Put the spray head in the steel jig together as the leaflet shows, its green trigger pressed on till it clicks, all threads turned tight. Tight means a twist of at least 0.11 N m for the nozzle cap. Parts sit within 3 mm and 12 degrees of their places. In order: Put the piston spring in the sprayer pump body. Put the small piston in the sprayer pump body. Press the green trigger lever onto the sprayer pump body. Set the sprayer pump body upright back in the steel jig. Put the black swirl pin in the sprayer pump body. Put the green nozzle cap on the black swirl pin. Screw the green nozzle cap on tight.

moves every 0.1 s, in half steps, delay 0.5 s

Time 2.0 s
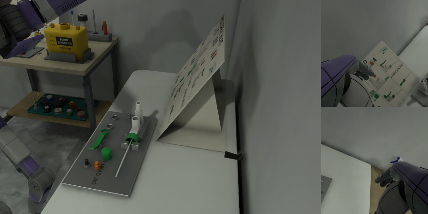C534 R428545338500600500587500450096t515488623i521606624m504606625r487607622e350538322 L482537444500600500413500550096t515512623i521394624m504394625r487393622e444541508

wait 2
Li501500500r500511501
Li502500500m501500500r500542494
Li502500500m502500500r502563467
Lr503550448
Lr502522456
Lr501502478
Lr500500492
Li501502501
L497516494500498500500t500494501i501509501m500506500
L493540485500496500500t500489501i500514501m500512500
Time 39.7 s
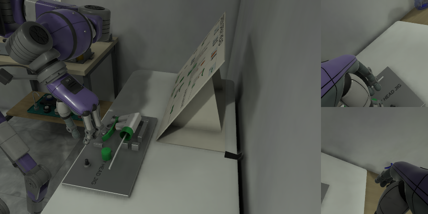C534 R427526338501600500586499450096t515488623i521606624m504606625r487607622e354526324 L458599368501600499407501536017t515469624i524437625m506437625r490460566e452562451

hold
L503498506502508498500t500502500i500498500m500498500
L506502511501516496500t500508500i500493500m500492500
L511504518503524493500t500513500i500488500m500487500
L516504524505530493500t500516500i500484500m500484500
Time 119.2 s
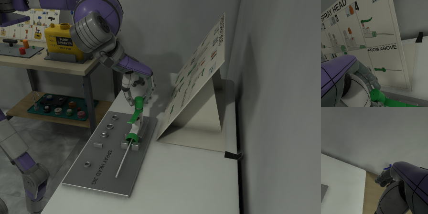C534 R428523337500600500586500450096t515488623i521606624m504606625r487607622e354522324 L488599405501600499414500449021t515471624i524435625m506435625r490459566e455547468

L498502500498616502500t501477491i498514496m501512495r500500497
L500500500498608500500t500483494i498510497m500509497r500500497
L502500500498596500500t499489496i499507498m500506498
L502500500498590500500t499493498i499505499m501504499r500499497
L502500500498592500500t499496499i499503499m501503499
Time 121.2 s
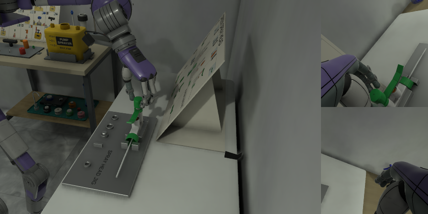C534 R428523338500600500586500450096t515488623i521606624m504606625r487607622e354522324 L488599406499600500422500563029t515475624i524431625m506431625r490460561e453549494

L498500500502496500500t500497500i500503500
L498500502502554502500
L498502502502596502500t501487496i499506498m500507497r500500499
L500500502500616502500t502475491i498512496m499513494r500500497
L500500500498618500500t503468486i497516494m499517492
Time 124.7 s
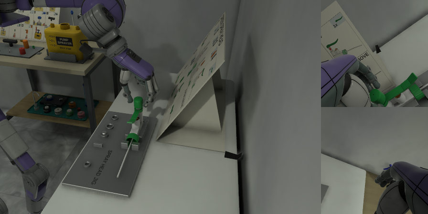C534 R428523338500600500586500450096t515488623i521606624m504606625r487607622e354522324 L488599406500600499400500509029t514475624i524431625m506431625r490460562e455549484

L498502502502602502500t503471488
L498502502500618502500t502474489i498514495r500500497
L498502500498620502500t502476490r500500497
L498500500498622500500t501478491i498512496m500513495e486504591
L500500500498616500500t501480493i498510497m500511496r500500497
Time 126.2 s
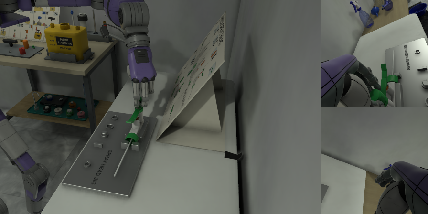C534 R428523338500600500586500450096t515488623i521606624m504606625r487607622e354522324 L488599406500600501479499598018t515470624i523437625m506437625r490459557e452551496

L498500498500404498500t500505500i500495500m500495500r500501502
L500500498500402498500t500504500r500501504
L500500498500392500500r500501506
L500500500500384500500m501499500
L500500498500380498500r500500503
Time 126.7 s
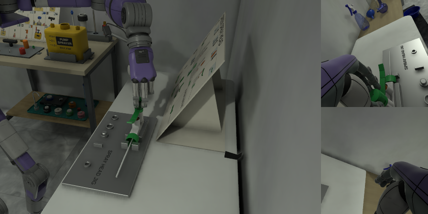C534 R428523338500600500586500450096t515488623i521606624m504606625r487607622e354522324 L488599406499600501469499595021t515472624i524435625m506435625r490459558e452551497

L502500498500382498500t500496500i500503500m501503500r500500502e508500399
L500500498502380500500t500495500i500504500m500505500
L498500500502394502500i500504500m500505500e496494401
L496502501t500499500i500502500m500501500e497486442
L500498502502502500500t501488497i499505499m500506498r500500499e500482500
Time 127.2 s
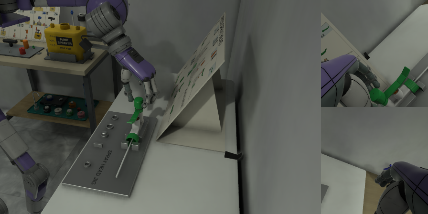C534 R428523338500600500586500450096t515488623i521606624m504606625r487607622e354522324 L488599406499600500406499533031t515476624i524430625m506430625r490460564e454550490

L500500502502560500500t503471489i498514496m499514494r500500497e504486548
L498502502500598500500t505459479i497521492m499521490
L498502500500614502500t504463482m499519491r500500497
L498500500500620502500t504467485i497519493m499518492r500500497
L500500500500622500500t503471488i498516495m498516493
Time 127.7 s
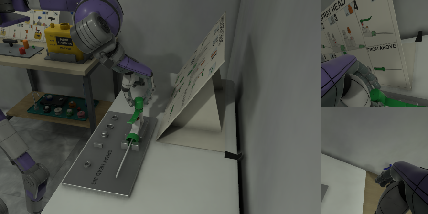C534 R428523337500600500586500450096t515488623i521606624m504606625r487607622e354522324 L488599405500600499414499449022t515472624i524435625m506435625r490460566e455549468

L498500500498616500500t502478491i499512496m499512495r500500497
L500500500498608500500t501484495i499508498m499508497
L502500500498598500500t501489497i499505499m500506498r500499497
L502502500498592502500t501494499i499503499m500503499
L502500500498590502500t500496499i499502499m500502499e504512485
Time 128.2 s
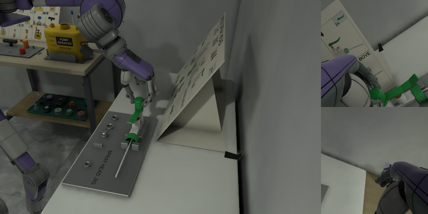C534 R428523338500600500587500450096t515488623i521606624m504606625r487607622e354522324 L488599405500600500401499514016t515467623i523436625m507436625r490460562e454548487

L500500498498588500500t500497499i500501499m500501499r500498500
L500498498498560500500t500495498i500502499m500502499r500499501
L500500498498526500500t501490498i499505499m500504499
Lt501483495i499508498m500508497
Lt502474490i498513496m499512495r500500499
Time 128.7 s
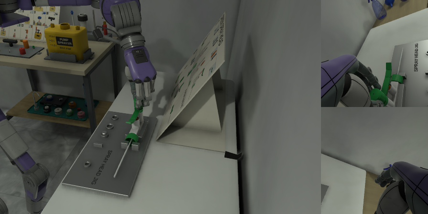C534 R428523338500600500586500450096t515488623i521606624m504606625r487607622e354522324 L488599406500600501461499592018t515469624i524436625m506437625r490459557e452551497

L500500500500498500500t502478492i498511497m500510496
L500502500500490500500t501493498i499504499m500504499r500500499
L500502502500478500500t500502500i500499500m500499500r500500501
L500502502502454500500t500502500i500498500m500498500
L500500500502428500500t501502500i500497500m500498500
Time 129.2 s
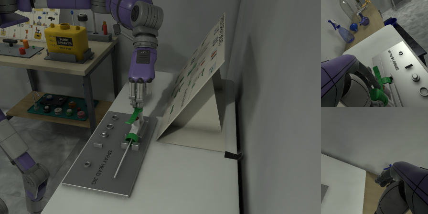C534 R428523338500600500586500450096t515488623i521606624m504606625r487607622e354522324 L488599405500600500503500600018t515469624i524436625m506437625r490458558e453553492

L498500498500412500500t501502500i500497500m500497500
L498500500498404500500t501504500i500497500m500497500e499494504
L500500500500402500500t500503500m500497500
L502498498500392500500m500498500r500501502
L500500498500386498500t500502500i500499500m500498500r500501505
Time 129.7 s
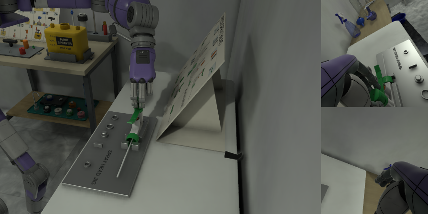C534 R428523338500600500586500450096t515488623i521606624m504606625r487607622e354522324 L488600406500600500492500600020t514471624i524436625m506436625r490458558e453552495

L500500498500384498500r500501505e513498417
L500500500502382500500t500499500i500501500m500502500r500501506
L502500500502378500500t500496500i500504500m500505500
L500502500502384500500e498498389
L498502498502432500500i500504500m500504500e497482432
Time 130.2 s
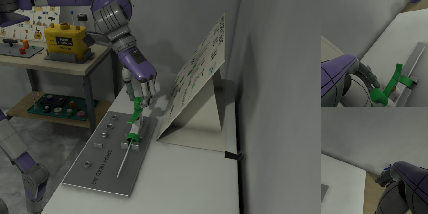C534 R428523338500600500586500450096t515488623i521606624m504606625r487607622e354522324 L488600406499600500417499555028t515475624i524431625m506431625r490458559e453550494

L498498500502488500500t500497500
L498500502502550502500t501491498i499504499m500504498r500500499
L498500502502592502500t502476492i498511496m500511495r500500497
L498502502500614502500t503469487i498515494m499515493
L500500502500620502500t503469486i498516494m499516493r500500497
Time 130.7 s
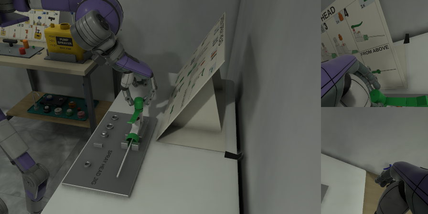C534 R428523338500600500586500450096t515488623i521606624m504606625r487607622e354522324 L488600406500600499409500458023t515473624i524434625m506435625r490460566e455551471

L500500502500620500500t503468485i498517494r500500497e487502595
L500500500498620500500i497518494m500517493r500500497
L500500500498612500500t502472488i498516494m500516493r500500497
L500500500498598500500t501477491i498513496m500513495r500500497
L500500500498592502500t500483494i499509497m500510496
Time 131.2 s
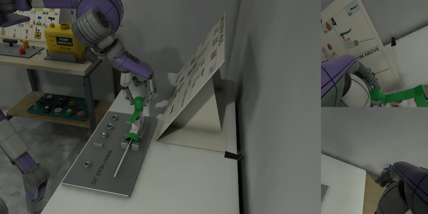C534 R428523338500600500587500450096t515488623i521606624m504606625r487607622e354522324 L488600405500600500400500499016t516469623i523437624m506437624r490460564e455549481

L502500500498590502500t500490498i498505499m500506498r500499497
L502500500498590502500t500493498i499504499m500505498e507516468
L500500498498560500500t500496499i500502499m500502499r499500500
L500500498498514500500t500499499i501500500m500499500r500501502
L500500500500466500500t500500499i500499500
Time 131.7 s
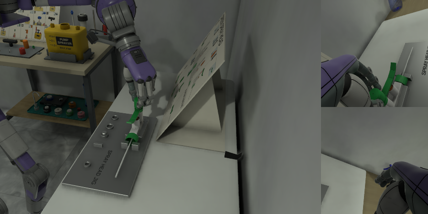C534 R428523338500600500586500450096t515488623i521606624m504606625r487607622e354522324 L487600406500600501444499583016t516468623i524437625m506437625r490460559e452550497

L500500502502432500500t500500499i500498500m500498500
L500500500500414500500t501501500i500497500m500498500
L500500500500408500500t501503500i500496500m500496500
L500498498500402498500t500506501i500495500m500496500r500500503
L500498498500394498500t500504501i500497500r500500505
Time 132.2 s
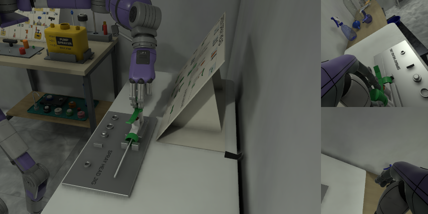C534 R428523338500600500586500450096t515488623i521606624m504606625r487607622e354522324 L488600405500600500498500600018t515470624i524437625m506437625r490459557e453553493

L500500498500388500500r500500505e513494441
L500500500500382500500m500499500r500500504
L500498500502380498500t500499500m500501500r500500503
L500500498502380500500t500495500i499504500m500505500e505500392
L500502498502382500500e498496389
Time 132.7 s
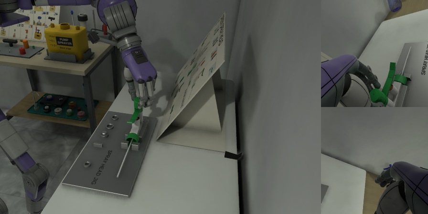C534 R428523338500600500586500450096t515488623i521606624m504606625r487607622e354522324 L488600406499600501431499573027t516474623i524432625m506432625r490460559e452550496

L498500500502420500500t500496500i500504500m500505500e496486424
L496500501502474500500t500496500i500504500m500504500
L500498502502538500500t500499500i500504500m500499500e503484530
L498504502502586502500t500489497i499504499m500505498r500500499
L498502502502610502500t502472489i498511496m499514494r500500497
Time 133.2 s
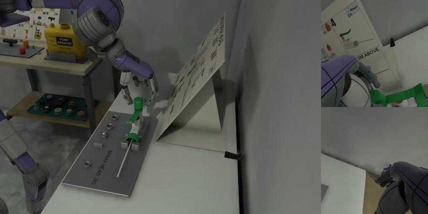C534 R428523338500600500586500450096t515488623i521606624m504606625r487607622e354522324 L488600406500600499402499481028t515475624i524431625m506432625r490460566e455549477

L498500502500618502500t504459479i497518492m499521489
L500500500500620502500i498518492m499522489r500500497
L500500500498618500500i498519492m500523488r500500497
L500498500498610500500t503464481i498518493m501523489r500500497e487504557
L502498502498600500500t499471486i497512496r500500497
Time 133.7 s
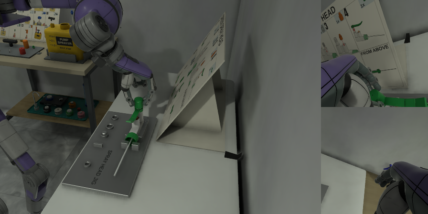C534 R428523338500600500586500450096t515488623i521606624m504606625r487607622e354522324 L488600405500600500403500475019t516470624i523437625m506436625r490460566e455547475

L502498500498596502500t494481491i497507497m506520490r500500497
L500502500498592502500t493488495i498500500m500518492
L500500500498592502500t498517506i501494502m500487506r500501506
L500500500496572501500t498517506i501495502r500501506
L500498498496538501500i501496502r500500506
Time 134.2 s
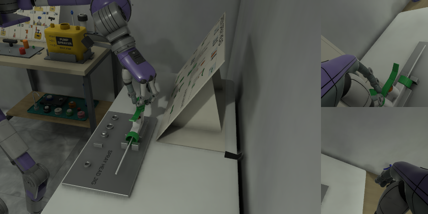C534 R428523338500600500586500450096t515488623i521606624m504606625r487607622e354522324 L487600406500600501428499569004t522459621i524444622m499436625r490460561e453549496

Lt499508502m500497502r500499503
Lt499506502i501495502
L500500500500500500500t498506502
Lt498507502i501494502
hold
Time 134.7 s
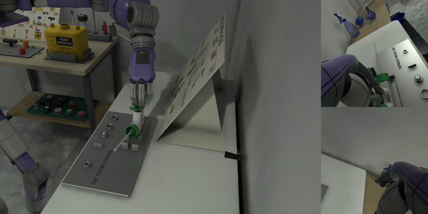C534 R428523338500600500586500450096t515488623i521606624m504606625r487607622e354522324 L488600406500600500497500600005t516461622i523441624m506441624r490461563e453552494

Li501493502
Lt498506501
Li502493502
Lt499507501
Lt499507501i502493502
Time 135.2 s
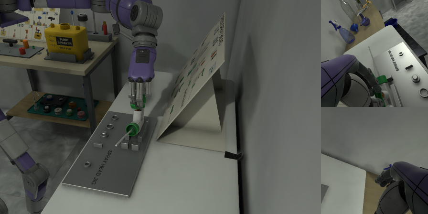C534 R428523338500600500586500450096t515488623i521606624m504606625r487607622e354522324 L487599405500600499502501600011t515466624i523441625m506438626r490460566e453553493

Lt498507501i502492502
L502504498t498507500
L501504494502500500500t498508500i501491501
L498504490
L498502486
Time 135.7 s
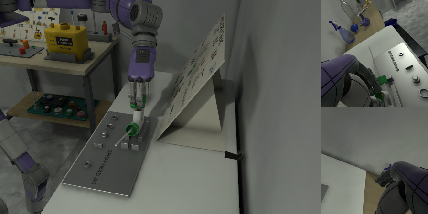C534 R428523338500600500586500450096t515488623i521606624m504606625r487607622e354522324 L487599405500600499502501600012t515467625i524440625m506438626r490460566e453553493

L499502484t498506501i501492502
L499500484
L499498484i501495502
L497494482502498500500t498504501
L498484486500490500500t499502501i501498501
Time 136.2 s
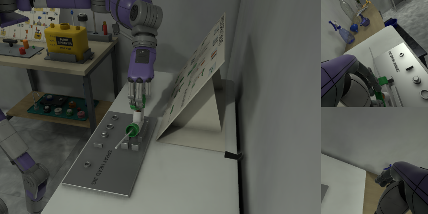C534 R428523338500600500586500450096t515488623i521606624m504606625r487607622e354522324 L487599404500600499503501600015t515469624i524438625m506438626r490460566e453553492

L499472492500478500500t499504501i500497500m500497500
L501464506500468500500t501504500i499496499m500491500
L503462520500462498500i499496498m500491499
L509474541500460500500i499498499m500494500
L514488559500458500500t501501499e485480559
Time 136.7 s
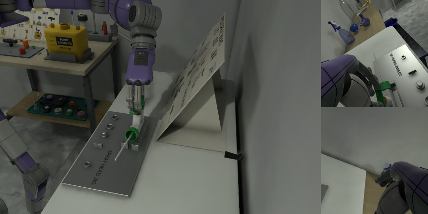C534 R428523338500600500586500450096t515488623i521606624m504606625r487607622e354522324 L487598400500600500502500600021t514472624i525433627m506438626r490460566e454552488

L512498549500440500500
L504500522500420500500
L498500502500404500500e504500487
L499500496500392500500
L502500498500404500500
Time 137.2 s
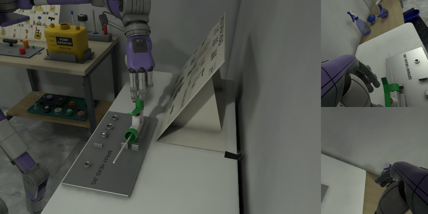C534 R428523338500600500586500450096t515488623i521606624m504606625r487607622e354522324 L487590403500600500475500597033t514477625i524428625m506430625r490460566e453547494

L502498498500446498500
hold
hold
hold
L499512506488500504500
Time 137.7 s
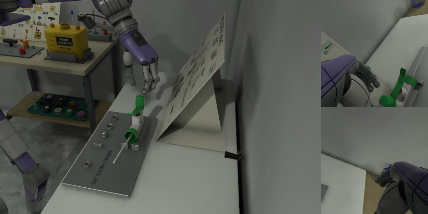C534 R428523338500600500586500450096t515488623i521606624m504606625r487607622e354522324 L488590409499600500417500556034t515478624i524428626m506429625r490460566e452545497

L500522510477500506500
L502530512471500507500
L501528506472500504500
L500528500482500503500
L499526496t500498501i500504500m500503500
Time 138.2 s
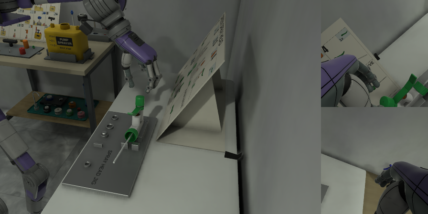C534 R428523338500600500586500450096t515488623i521606624m504606625r487607622e354522324 L489590409500600500406501535034t515478624i524428626m506429625r490460566e453545493

L499522496t500492501i500509500m500509500
L499516496t500488500i500512500m500512500
L500508498t500496499i500503499m500502499
Lt501490497i499505498m500504498r500500498
Lt502483494i499508497m500507496r500500497
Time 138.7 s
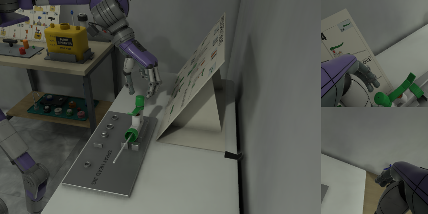C534 R428523338500600500587500450096t515488623i521606624m504606625r487607622e354522324 L489596410496598480406504535034t515478624i524428626m506429625r490460566e450551503

L500502500t502480494i499510497m500510497
Lr500500497
Li498510497r500500497
Lr500500497
Lr500500497
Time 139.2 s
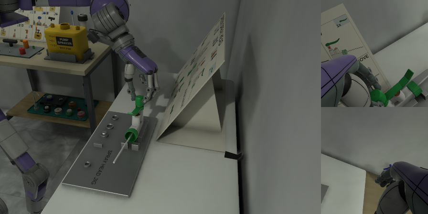C534 R428523338500600500586500450096t515488623i521606624m504606625r487607622e354522324 L489599409496598479406504535020t515471625i524437625m506436625r490460566e450553502

hold
L500498498502500500500r500499497
L499492494504500499500
L496488490510498498500
L496484488514498498500m499509496r499499499
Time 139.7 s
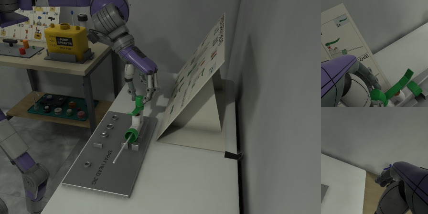C534 R428523338500600500586500450096t515488623i521606624m504606625r487607622e354522324 L488600409496598479406504535016t515469624i524437625m507438625r490460561e450553502

L496486490517498495500e509478470
L499488492515498495500
L499492496510498498500r500499499
hold
L500500500502500500500
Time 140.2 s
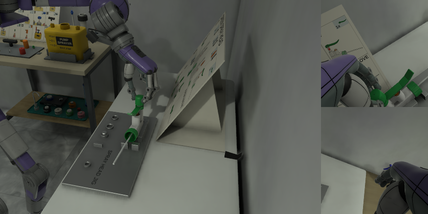C534 R428523338500600500586500450096t515488623i521606624m504606625r487607622e354522324 L488598408497598482406503534016t515469624i524437625m507438625r490459557e451552500

hold
hold
hold
L500502500
L498504500502500498500
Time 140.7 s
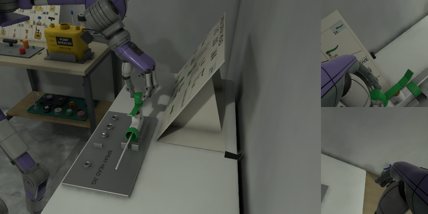C534 R428523338500600500586500450096t515488623i521606624m504606625r487607622e354522324 L488596407499600492406502533016t515469624i524437625m506438625r490457556e453548495

L498508498504500497500
L497510494504500499500
L499512494506500499500
L499512496
L499510496504500499500
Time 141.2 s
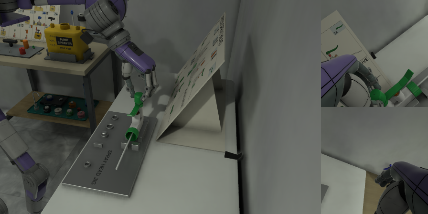C534 R428523338500600500586500450096t515488623i521606624m504606625r487607622e354522324 L488596407499600493406502533016t515469624i524437625m506438625r490457555e453548494

L499508496
L500506498502500500500
hold
hold
L500502500502484502500t500491498i499505499m500504499
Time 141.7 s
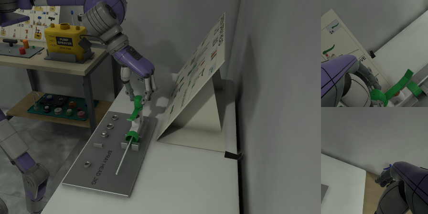C534 R428523338500600500586500450096t515488623i521606624m504606625r487607622e354522324 L487599406501600497406502533016t515469624i524437625m506438625r490457555e453549492

L502502498505464503500t499500500i500501500m500501500
L502502498503434504500t500501500i500499500m500499500
L500502498502406502500t501497500i500501500m500501500r500503510e506498414
L500502500502392500500t502488497i499504499m500505498r500502509
L500500498502394498500t503480494i498509497m500509496r500501504e496494401
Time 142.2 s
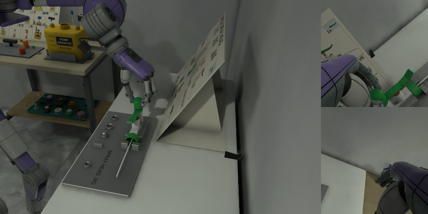C534 R428523338500600500586500450096t515488623i521606624m504606625r487607622e354522324 L487600406501600498406502533016t515469624i524437625m506438625r490457555e454549491

L498502500502434498500t504474491i498513496m499513495r500499497
L500500500502482498500t503477492i498512496m499511495r500500497e498484478
L500500502500522500500t503478492r500499497
L500500502500546500500t503480493i498510497m500509496r500499497
L500500502500550500500t502481494m500508497
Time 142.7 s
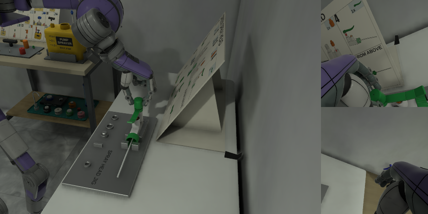C534 R428523338500600500586500450096t515488623i521606624m504606625r487607622e354522324 L488600406499600500404499473018t514470625i524437626m506437625r490460563e455550475

L500500502500546500500t501482494i499510497r500499497
L500500502500542502500t500483494i499510497
L500500502500542500500t500484495i499509497m500507497
L500500502500540500500t500486496
L501500504500538500500i498508498m501506498
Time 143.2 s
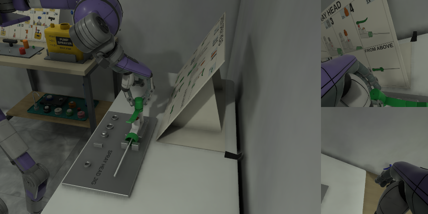C534 R428523338500600500586500450096t515488623i521606624m504606625r487607622e354522324 L488600406500600500410500457016t515469624i524437625m505438625r490459559e455547471

L500500502500524500500t500486496
L500500502498510500500t500486496i498507498
Lt500488497i499507498m500506498r500499500
Lt499489497i499506498m499505498
Lt499490497
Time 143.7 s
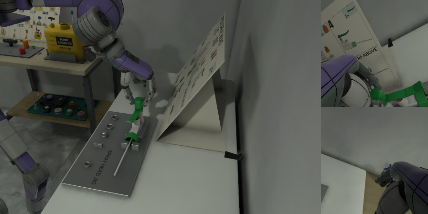C534 R428523338500600500586500450096t515488623i521606624m504606625r487607622e354522324 L488600406500600500400500499016t515469624i524437625m505438625r490457556e455547481

L499502496500496500500t499491497i499505498m500504498
L499502494500490500500t500493498i499504499m500503499
L499502494500484500500t500498500i500501500m500501500
L500500498500476500500t501500500i500499500m500499500
L500500500500456500500t501501500i500499500m500499500
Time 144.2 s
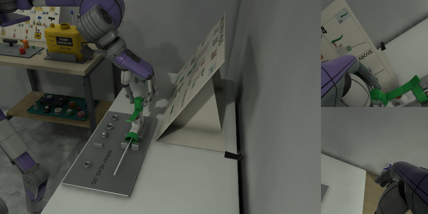C534 R428523338500600500586500450096t515488623i521606624m504606625r487607622e354522324 L488600407500600500401500510017t515469625i524437626m506438625r490457556e454548485

L500500500500436500500t501496499i500502499m500502499r500503510e501500441
L500500498502424500500t501488497i499507498m500506498r500503508
L500500498502428500500t502477493i498511497m500511496r500501504e495494430
L500500500500454500500t504467487i497516495m499516493r500500497
L500500500500492500500t505469487i497516494e499484492
